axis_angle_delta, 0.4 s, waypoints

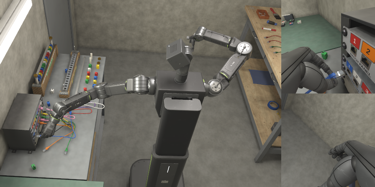R 545 -159 354, 0 0 -100, 100 0 0, 81, tips 13 -10 103, 18 89 104, 3 90 105, -11 90 102, -24 88 86. L -92 792 105, -1 56 -83, 100 0 -2, 3, tips 14 -28 104, 13 -49 106, 6 -38 52, -8 -37 47, -18 -35 43. Base. Camera -1159 343 1588, 70 -7 -71, -2 -100 8

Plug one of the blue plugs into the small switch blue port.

right position: 0.0 0.0 0.0; rotation: -1.00 -0.03 -0.02 0.1
left position: 0.0 0.6 0.0; rotation: 0.00 0.58 -0.82 9.9; gripper: 0.0; thumb: -0.1 -0.6 -0.2; index: 0.1 0.7 -0.2; middle: 0.0 0.0 0.2; ring: 0.0 0.0 0.1; little: 0.1 0.1 0.1
base: 0.0 0.0 0.0
